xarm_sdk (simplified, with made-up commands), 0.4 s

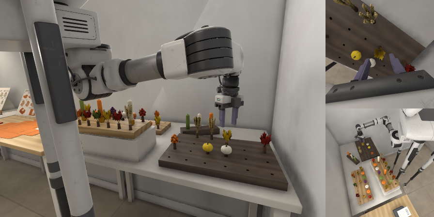R 695 -229 149, -1 1 -100, 93 -35 -1, 54. Base. Camera 49 -531 382, 65 72 -23, 73 -68 -5
arm.set_servo_cartesian([694.8, -228.6, 149.3, -179.5, -0.4, 69.2])
arm.set_gripper_position(418)
base.move(0.0, 0.0, 0.0)

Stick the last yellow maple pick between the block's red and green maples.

arm.set_servo_cartesian([694.6, -227.7, 145.3, -180.0, -0.6, 69.2])
